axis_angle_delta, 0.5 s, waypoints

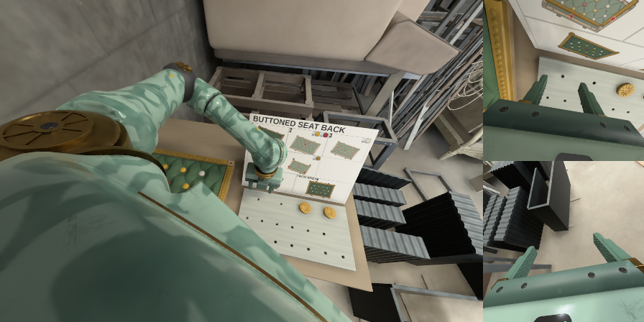R 77 -501 655, 64 -37 -68, -65 -74 -20, 110. L 327 177 940, 0 1 -100, 51 -86 -1, 60. Base. Head 43 54. Camera 87 49 1478, 43 40 -81, 68 -73 0

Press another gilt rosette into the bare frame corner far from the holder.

right position: 0.0 0.0 0.0
left position: 7.8 -15.9 -0.9; rotation: -0.80 -0.55 0.25 0.7
base: 0.0 0.0 0.0
